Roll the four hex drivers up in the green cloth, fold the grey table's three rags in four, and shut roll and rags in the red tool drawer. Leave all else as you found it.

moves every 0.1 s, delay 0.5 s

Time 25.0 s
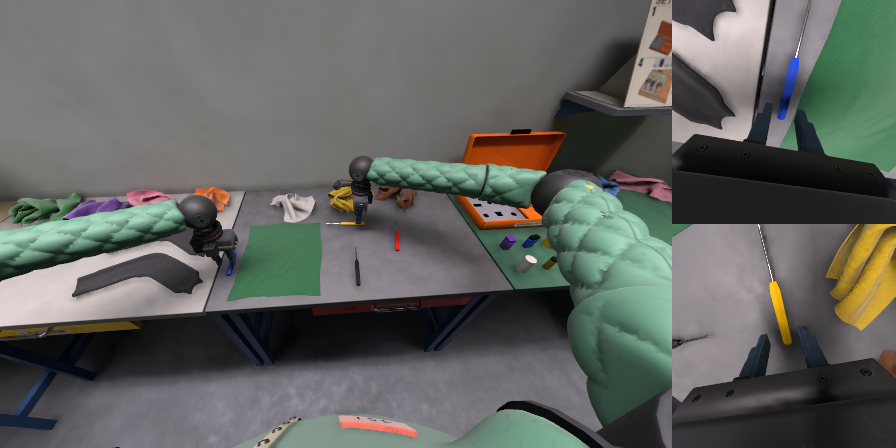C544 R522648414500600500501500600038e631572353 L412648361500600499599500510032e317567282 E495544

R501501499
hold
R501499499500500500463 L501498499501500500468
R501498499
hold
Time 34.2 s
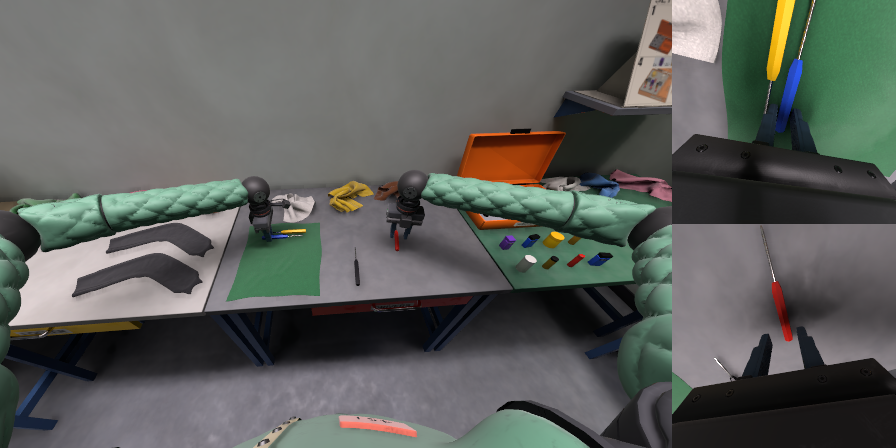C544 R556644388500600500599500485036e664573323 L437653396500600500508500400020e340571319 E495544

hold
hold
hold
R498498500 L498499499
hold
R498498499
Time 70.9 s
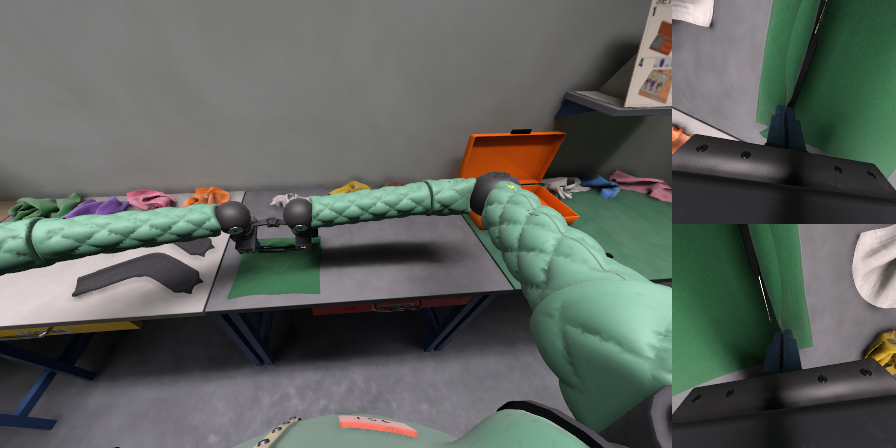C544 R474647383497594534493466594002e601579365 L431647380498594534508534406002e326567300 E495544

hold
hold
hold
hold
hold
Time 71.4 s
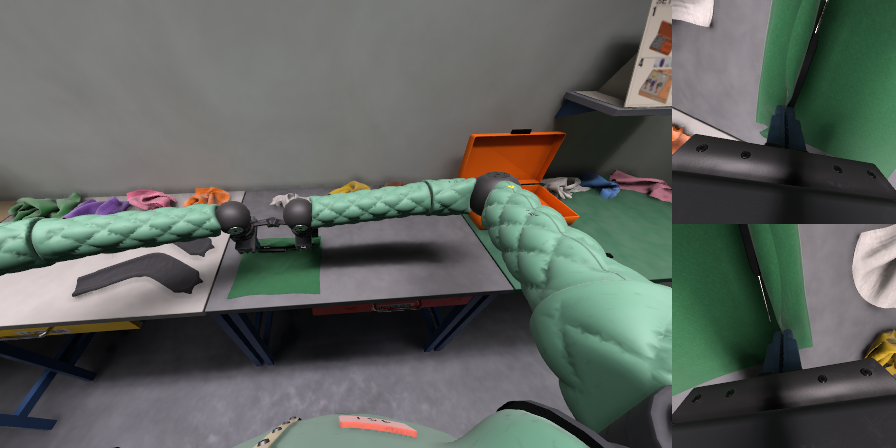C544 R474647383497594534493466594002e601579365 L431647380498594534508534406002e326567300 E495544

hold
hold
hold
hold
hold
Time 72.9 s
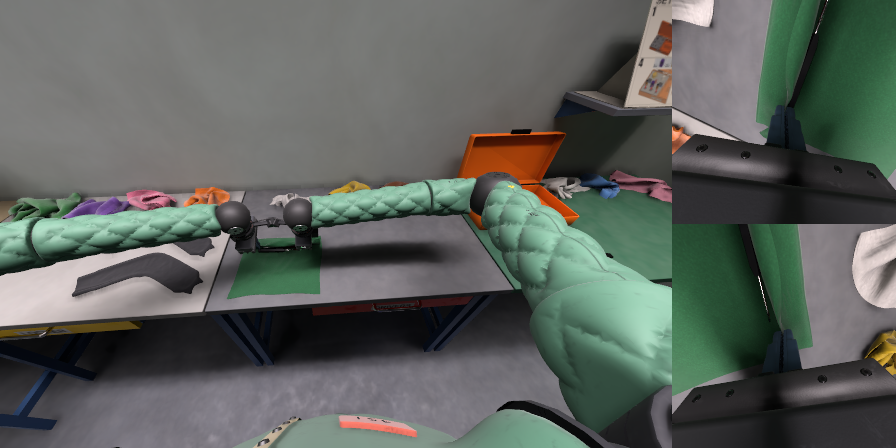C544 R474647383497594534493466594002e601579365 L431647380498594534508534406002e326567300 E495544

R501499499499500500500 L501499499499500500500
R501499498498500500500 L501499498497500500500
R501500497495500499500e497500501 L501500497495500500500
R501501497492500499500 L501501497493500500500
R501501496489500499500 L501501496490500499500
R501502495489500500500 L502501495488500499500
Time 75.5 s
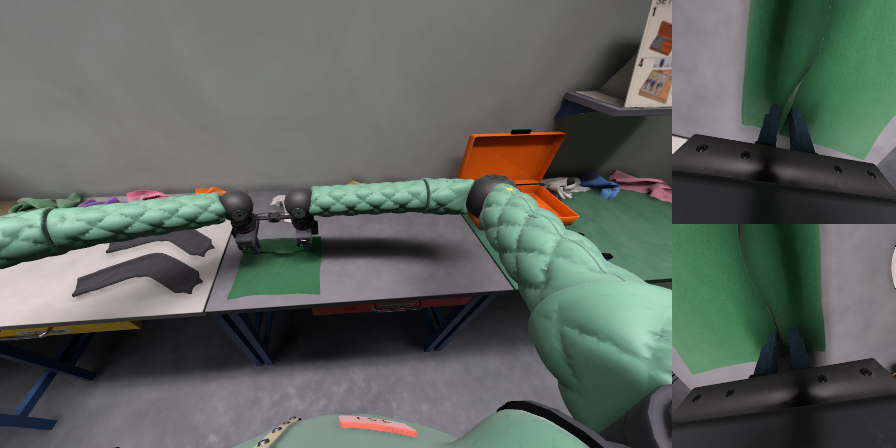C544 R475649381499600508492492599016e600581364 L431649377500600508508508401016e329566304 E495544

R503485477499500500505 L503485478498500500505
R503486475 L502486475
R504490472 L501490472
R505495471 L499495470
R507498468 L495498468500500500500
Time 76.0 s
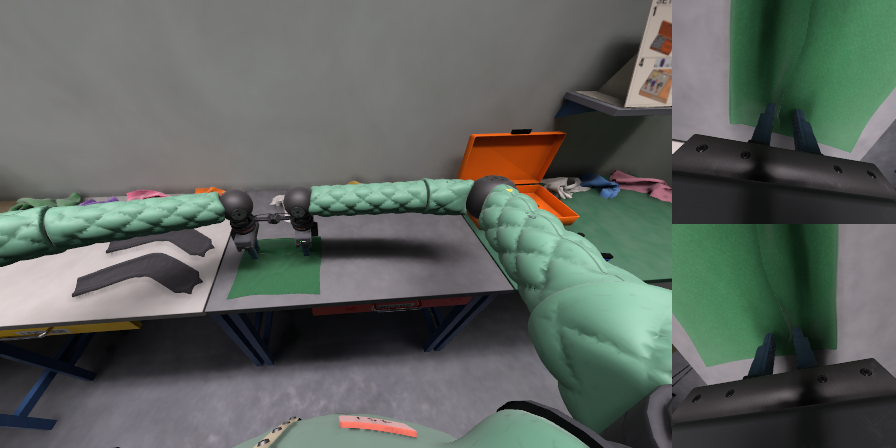C544 R475648374500600500492500600026e601581364 L432648371500600501508501400026e328565303 E495544

R509500465 L490500465e487497478
R511500463500500500503 L488500464500500500503
R511501464e506504497 L487500465
R511502467 L487502468
R508501477 L490501477
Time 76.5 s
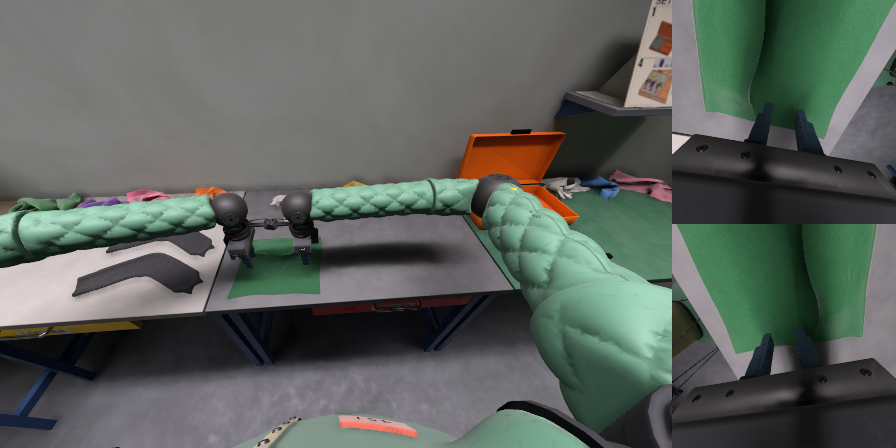C544 R477643361500600500492500600031e603581364 L432643358500600500508500400031e323564296 E495544

R506501485 L494501485
R503500493 L497500493
L500499497
R501499499
hold
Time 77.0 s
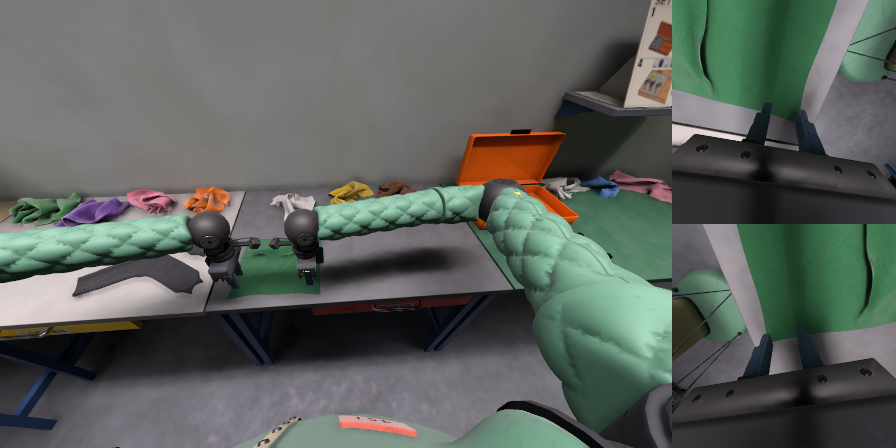C544 R481644345500600501492499600034e606584362 L425644342500600500508500400034e316562283 E495544

hold
R501500499 L500500499
R501502499 L500503499
R502506499 L500506499
R502510499 L501509499
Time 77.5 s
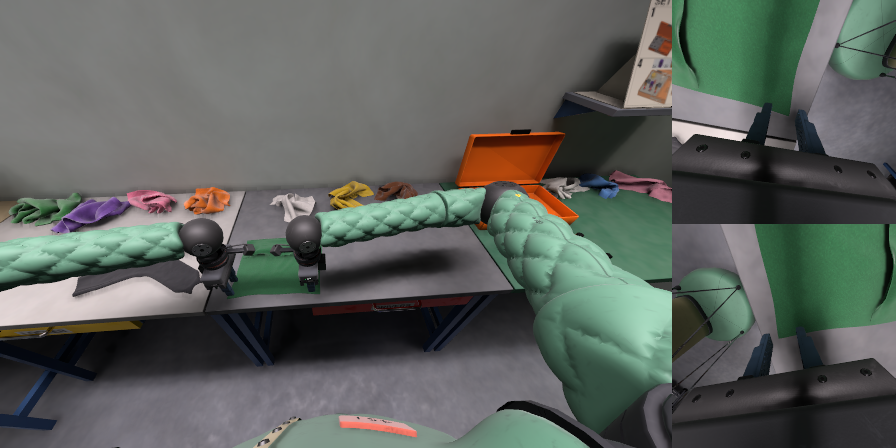C544 R482644342500600500492500600034e606584362 L424644339500600500508500400034e316562281 E495544

R502513499 L500512499
R502514499 L500514499
R502514499 L500514499
R501511500 L500511498
R501508500 L500508498
R501504499 L500504499
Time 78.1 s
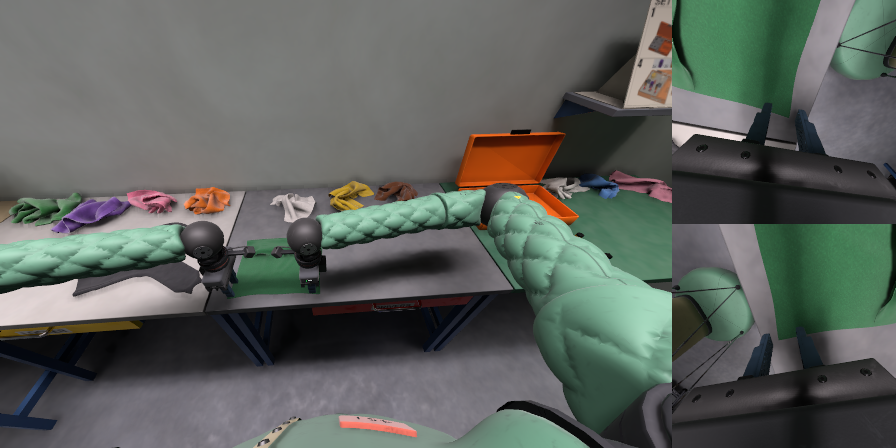C544 R483648342500600500492500600034e607586361 L424648339500600500508500400034e316564281 E495544

L501501499
R501501499
hold
R501500499
hold
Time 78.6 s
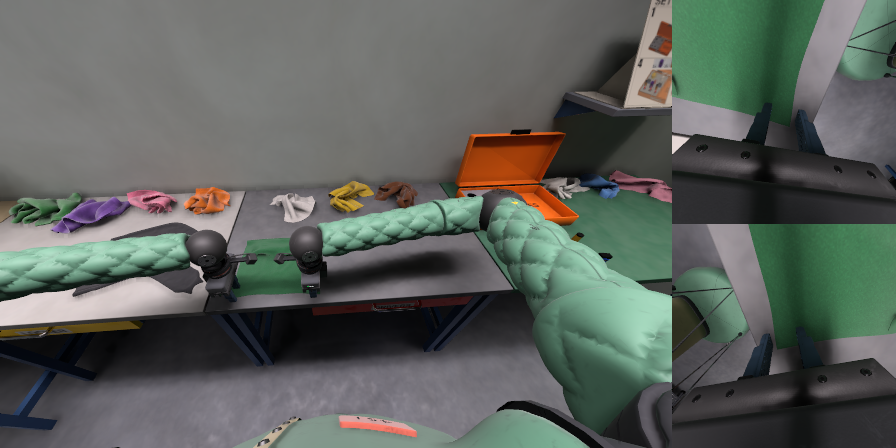C544 R483654342500600500492500600034e607589360 L423654338500600500508500400034e316566281 E495544

hold
R501500499499500500495 L501500499500500500495
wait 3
R501500499500500500494 L501500498499500500495
hold
hold
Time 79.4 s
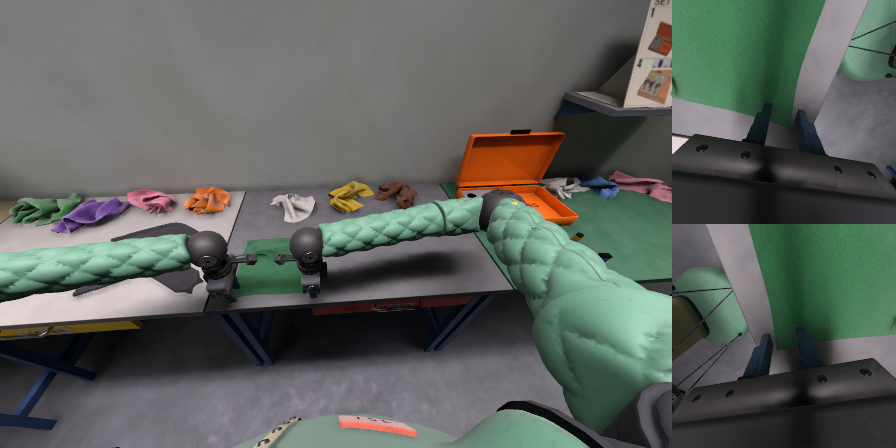C544 R483654342500600500492500600030e607589360 L423654339500600500508500400029e316566281 E495544

hold
R501500498500500500497 L501500499500500500495
hold
hold
hold
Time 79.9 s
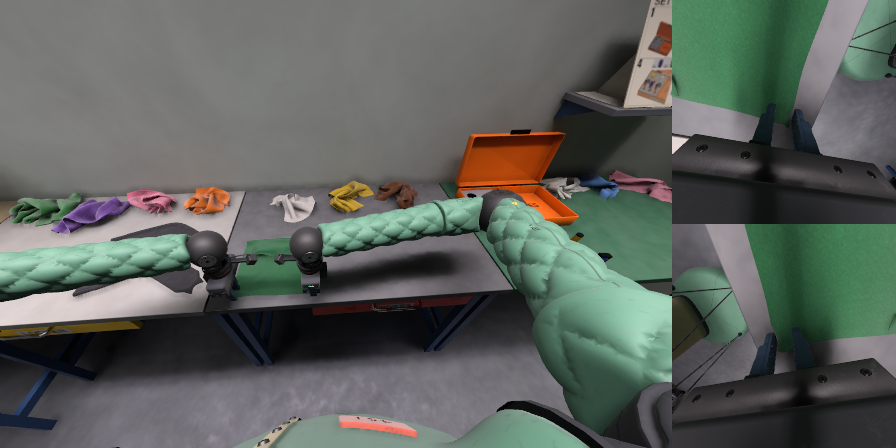C544 R483654342500600500492500600024e607589360 L423654339500600500508500400024e316566281 E495544

R501500499499500500495 L501500498500500500497
L501500498500500500497
hold
hold
R501500499500500500496 L501500499499500500495
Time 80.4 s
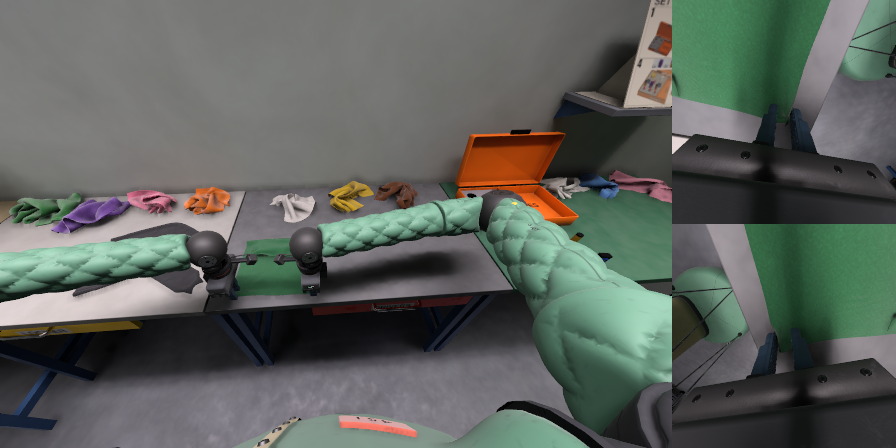C544 R483654342500600501492499600021e607589360 L423654339500600500508500400019e316566281 E495544

hold
hold
hold
R501500499500500500497 L501500498500500500497
L501500498500500500497
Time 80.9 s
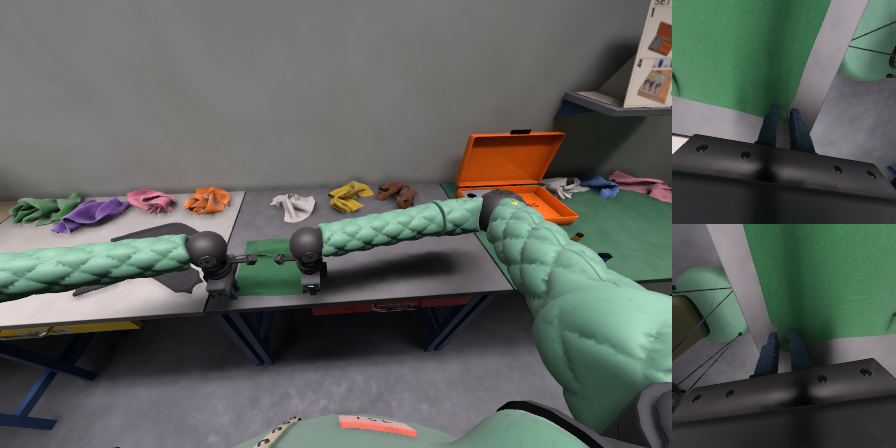C544 R483654342500600500492500600012e607589360 L423654339500600500508500400012e316566281 E495544

hold
hold
R502500498500500500497 L501500499500500500497
hold
R501500499500500500505 L501500499500500500504
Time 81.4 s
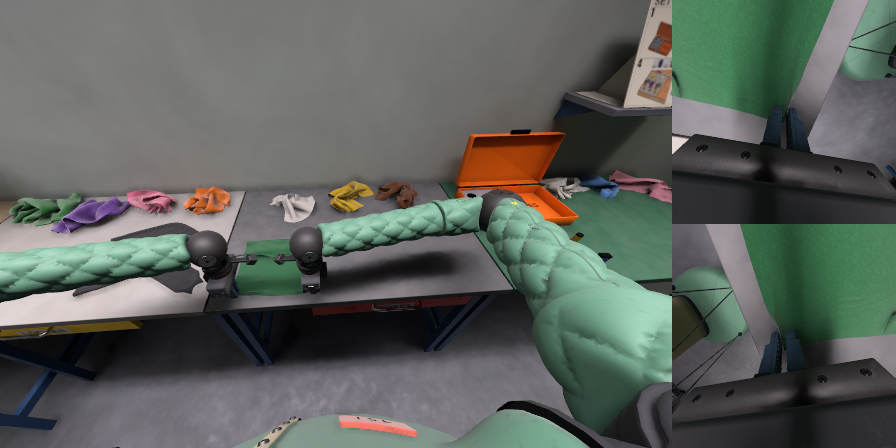C544 R483654342500600500492500600009e607589360 L423654339500600500508500400008e316566281 E495544

hold
R501500499500500500495 L501500499499500500495
hold
hold
hold
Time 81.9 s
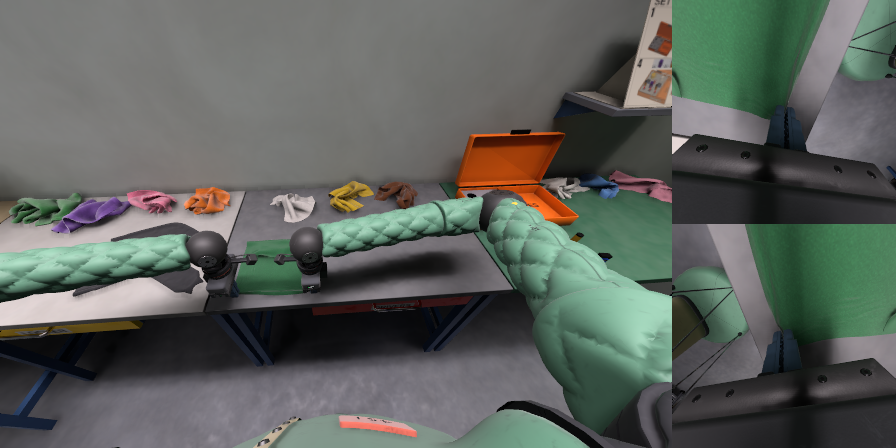C544 R483654342500600500492500600003e607589360 L423654339500600500508500400002e316566281 E495544

hold
hold
hold
hold
hold
hold
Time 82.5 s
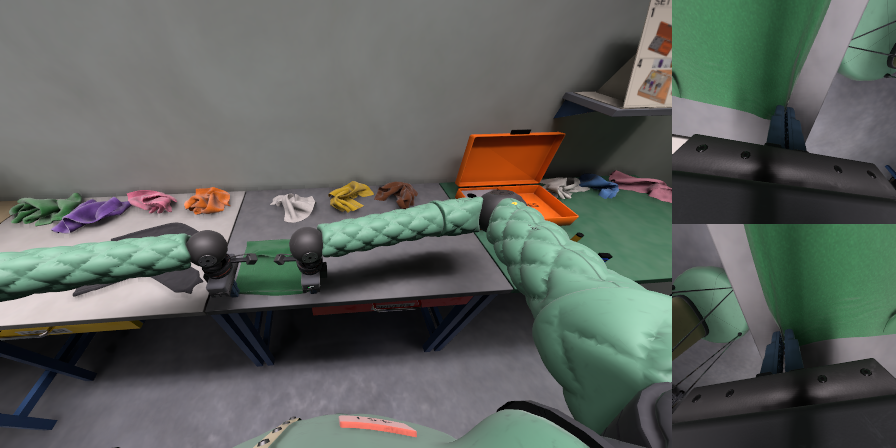C544 R483654342500600500492500600005e607589360 L423654339500600499508499400002e316566281 E495544

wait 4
R501499499 L500498499
R501497500 L500496499
R502492501 L500492500
R502487503 L500488501
R501484505 L500483504
R501482507 L500481506e501492505
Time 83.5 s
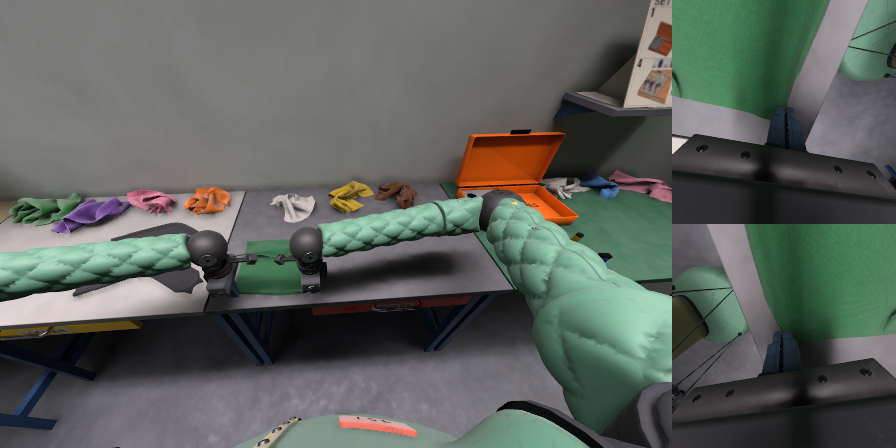C544 R483654342500600500492500600002e607589360 L423654339500600499508499400002e316566281 E495544

R501480510 L501480509e501491507
R501479512 L501479511e503492509
R501478514 L501478514
R501477516 L500477516
R501476517 L500476517
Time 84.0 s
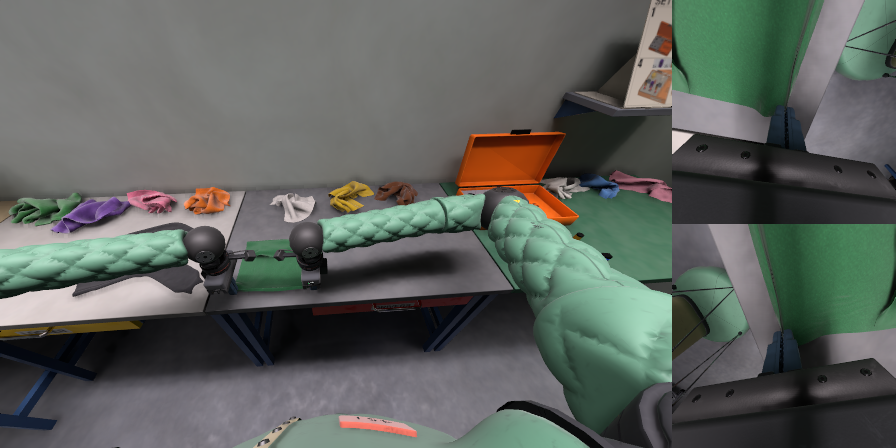C544 R483649344500600500492500600002e608586361 L423649340501600500508499400002e316564281 E495544

R501475517e500483504 L500475518
R500475519e499481505 L500475519
R500477521500500500500e498485504 L499476521
R500480522499500500500 L499479522
R500481523 L500481523
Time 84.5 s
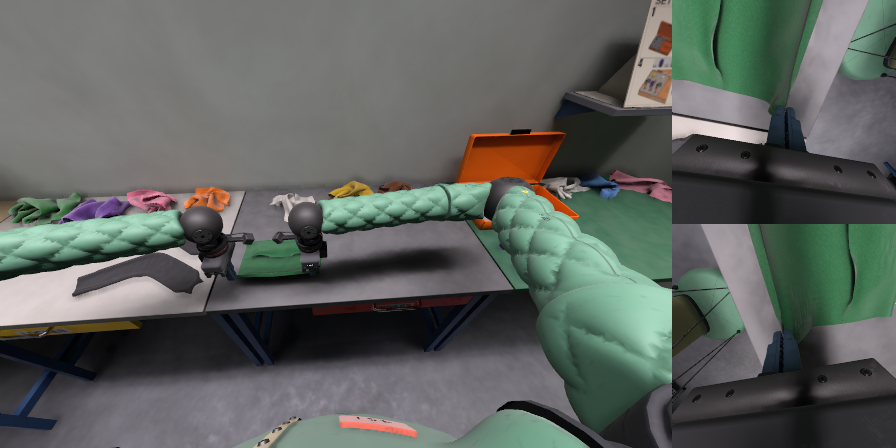C544 R483639351500600500492500600002e608579363 L423638347501600499508499400002e317559284 E495544

R500484524499500500500 L500484524499500500500
R500485526498500500500 L499485526498500500500
R500487527498500500500 L499487527498500500500e511494521
R500489528498500499500 L499489528498500500500
R500493528498500499500e490495504 L499492528497500501500
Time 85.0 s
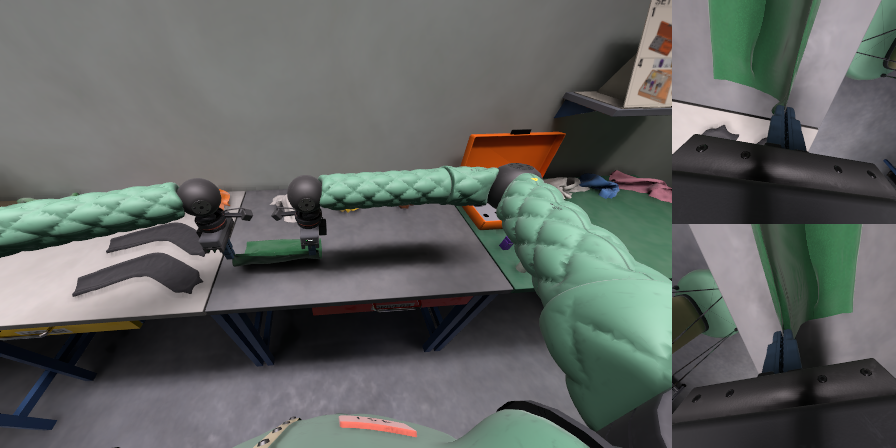C544 R483627362500600499492501600002e609572364 L422627358501600499508499400002e319556289 E495544

R499496528497500500500 L499495528497500500500
R499501528497500500500 L499501528497500500500
R500505528497500500500 L499506528497500500500
R500507530497500500500 L498507529496500500500
R500510528496500500500 L499509528496500500500
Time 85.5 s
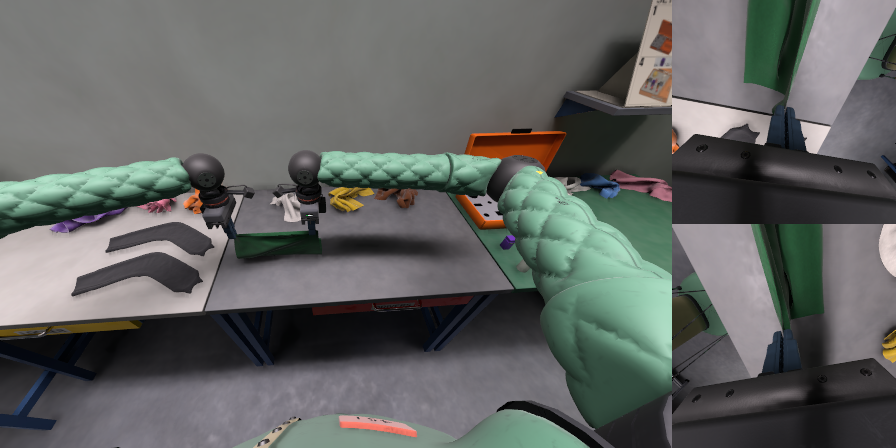C544 R482621376501600495492505600002e607567365 L421620372501600495508495400002e323552297 E495544

R500511524496500499500 L499510524497500500500
R500511521497500499500 L500511521498500501500
R500512519498500500500e486507503 L499512519498500500500
R501515517498500500500e486507503 L500514517497500500500
R501517516498500500500 L500517516497500500500
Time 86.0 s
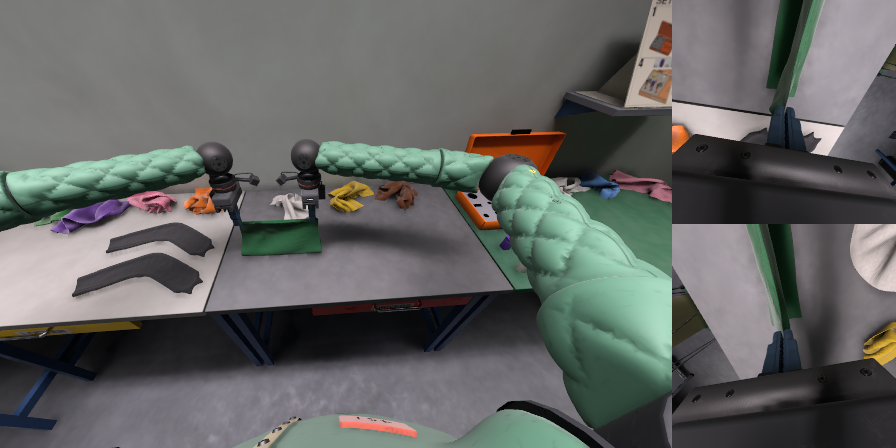C544 R481624391500599489492511599002e603569366 L420624387502599488508488401002e330554307 E495544

R500519515497500499500 L500518515497500500500
R501519512497500499500 L500518513498500500500
R501518509498500500500 L500517510498500500500
R502517507498500500500 L501517507498500501500e514510514
R501516506498500500500 L501516505498500501500e514508514
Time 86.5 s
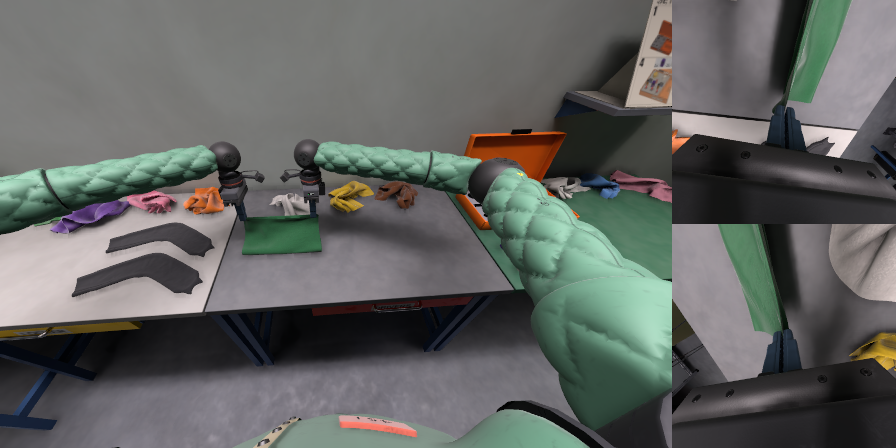C544 R480631402501599483492517598002e598572367 L420631397502598483508483402002e336558314 E495544

R501516505498500500500 L501516504498500500500
R501517503498500500500 L500516504497500500500
R502516502498500499500 L500515502
R502514501498500499500 L501514501498500500500
R503512499 L502511498
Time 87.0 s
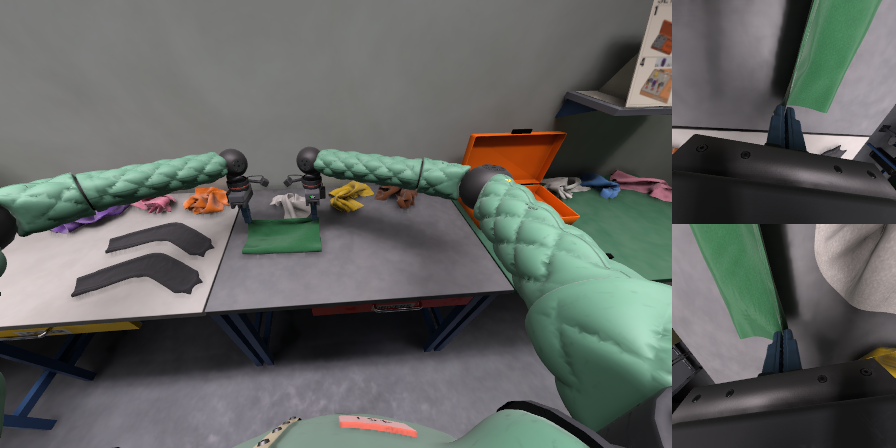C544 R480641407502598478492522597002e594577367 L420641403502598478508478403002e340562319 E495544

R503510497 L502509497
R503506496 L502506497
R502503497 L501503497
R502500498 L501500498
hold
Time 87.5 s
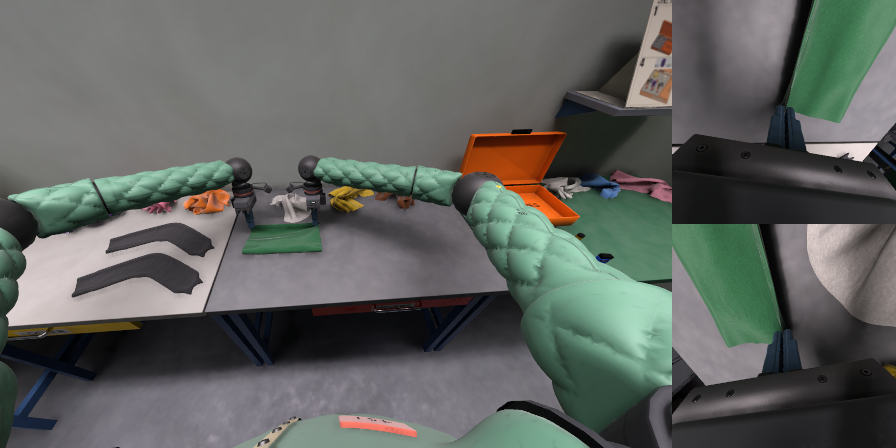C544 R480650409502597474492526596002e592582366 L420650405503597474508474404002e343567321 E495544

hold
hold
hold
hold
hold
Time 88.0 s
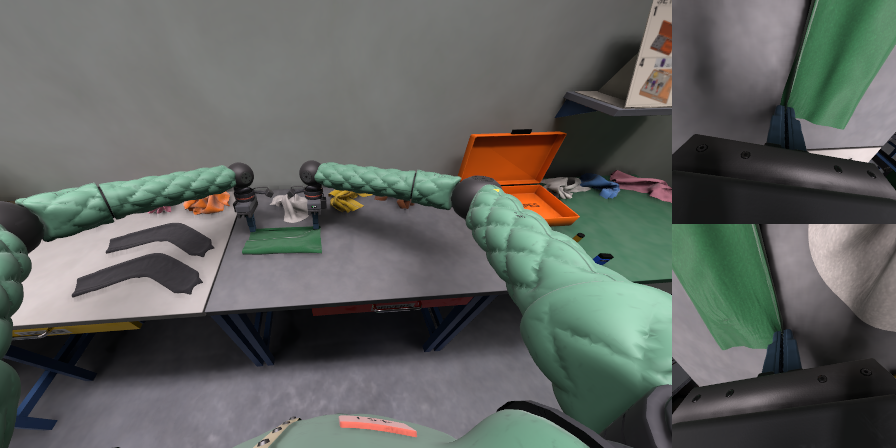C544 R481653408502597474492526596002e592583366 L420653404503597474508474404002e343568321 E495544

R501499501 L500498501
R501498503 L500498503
R501498505 L500498504
R501498506 L500498505
R501498506e489499503 L500498505
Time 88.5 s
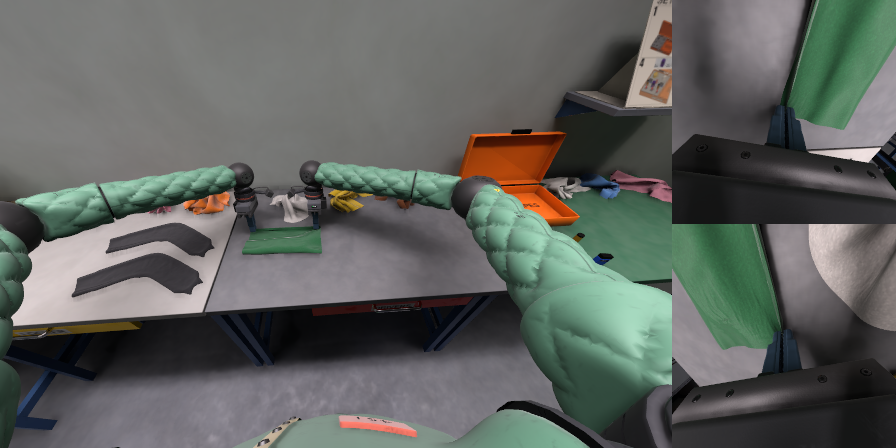C544 R481652408502597474492526596002e593583366 L420652404503597474508474404002e343568321 E495544

R500497506 L500497505
R500497505 L500497505
R501498503500500500500 L500497503
R501499502500500500516 L500498502500500501516
R501499501 Le508500508
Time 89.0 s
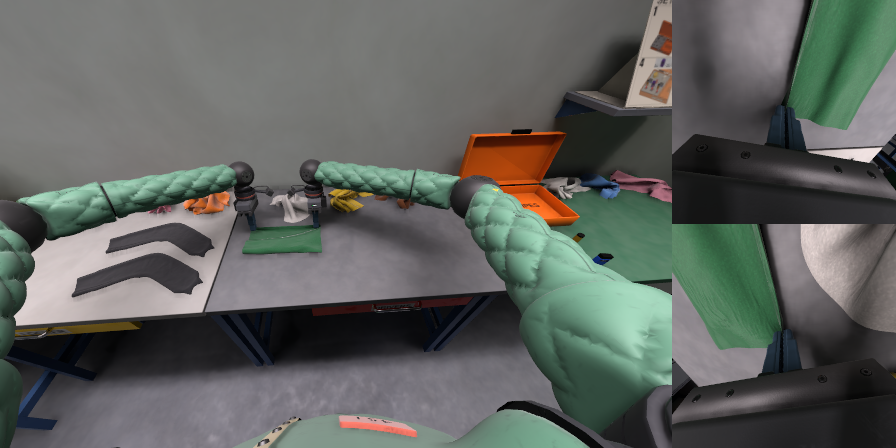C544 R481652411502597474492526596002e591582366 L420652407503597474508474404002e344568322 E495544

hold
hold
R501498499
hold
hold
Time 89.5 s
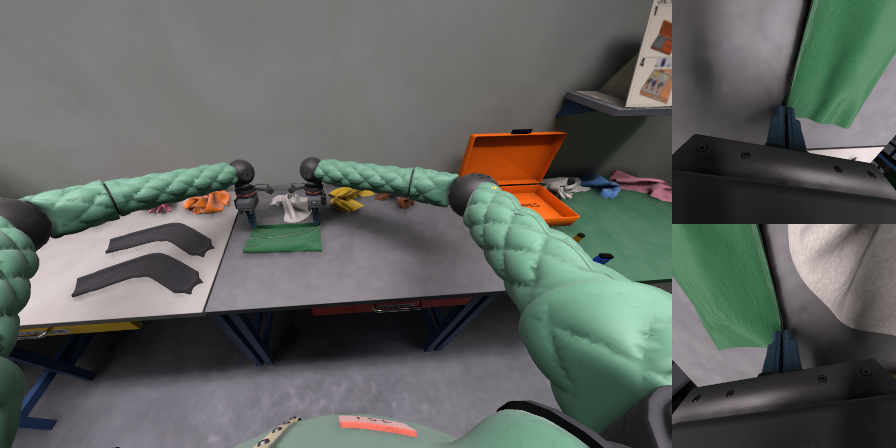C544 R481652413502597474492526596002e590582366 L420652408502597474508474404010e345567323 E495544

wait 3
R501497500 L501496500
R501494502501500500506 L501494501501500500506
R500490504502500500500 L501490503502500500500
R500487505503500501512 L500488504503500500509
R500486503503500501500 L500486503503500500500
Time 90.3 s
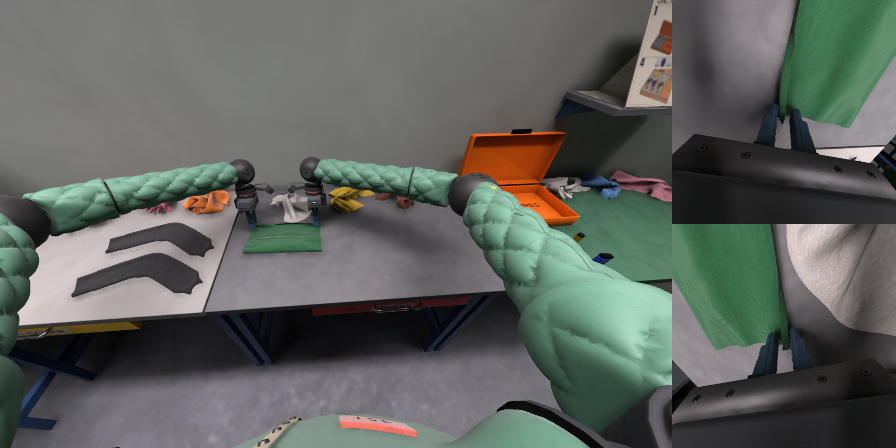C544 R481652413502597474492526596018e590582366 L420652408502597474508474404018e345567323 E495544

R501485501504500500515 L501485501504500500515
R498486494505500500500 L505485495505500501500
R495487486506500501516 L509486488506500501516
R491489476506500501500e502497500 L514488478506500501500
R488490469507500501512 L519490471506500500512
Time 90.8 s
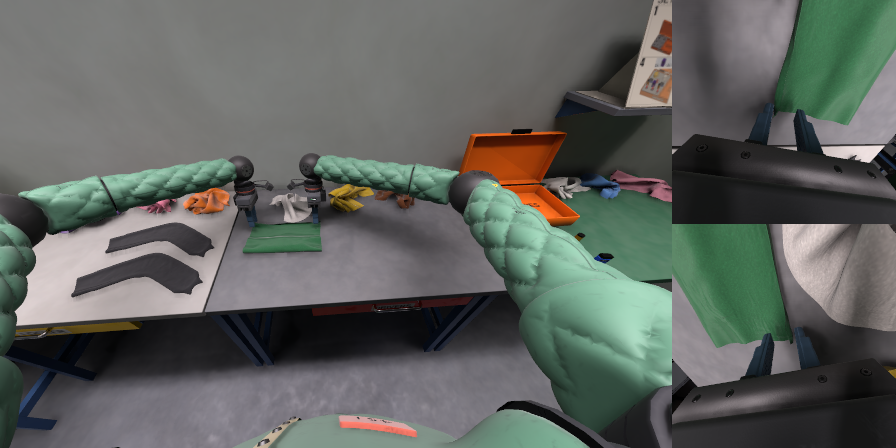C544 R481648415502597477492523597030e591579367 L419648410502597477508477403030e345565323 E495544

R487493467506500500500 L520493469506500500500e493500492
R488496467506500500508 L520496470506500500508e495501494
R488498470505500501500 L518498473506500501500e497502496
R489501471505500501507 L518501473505500501507e498505497
R490501474504500501500 L516502476504500500500e499505498
